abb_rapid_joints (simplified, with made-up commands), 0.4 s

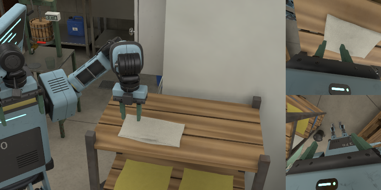R joints 137 1 -73 71 -53 116 -95, 297 37 1423, 0 0 -100, 0 -100 0, 110. L joints -20 134 48 83 -54 104 -20, 408 375 1357, 1 2 -100, 71 70 2, 44. Torso joints 519. Camera 1260 -143 2078, -70 47 -54, 55 84 1
T_ROB_R: MoveAbsJ [137.2,1.1,-72.8,71.2,-53.2,115.6,-94.9], v10, fine, tool0;
T_ROB_R: g_MoveTo 110.0;
T_ROB_L: MoveAbsJ [-20.1,133.7,48.1,83.1,-53.8,104.3,-19.8], v10, fine, tool0;
T_ROB_L: g_MoveTo 44.4;
Set_torso [519.1];

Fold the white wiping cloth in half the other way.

T_ROB_R: MoveAbsJ [137.3,1.0,-72.8,71.1,-53.3,115.7,-94.9], v10, fine, tool0;
T_ROB_L: MoveAbsJ [-18.7,133.0,46.6,86.2,-54.6,106.1,-18.9], v50, fine, tool0;
